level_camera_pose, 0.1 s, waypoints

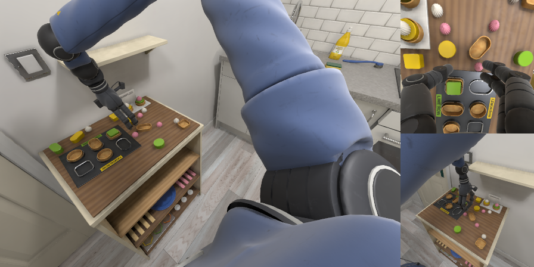R -338 480 557, 15 98 13, 77 -4 -64, 62, tips 0 -43 176, 15 42 178, -15 42 178. Base. Camera 565, 0 71 70, 100 0 0
R415620389515598513577496436062t500500500i500500500m500500500 B500500500

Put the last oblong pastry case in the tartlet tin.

R422620391513599507562497422062t500499500
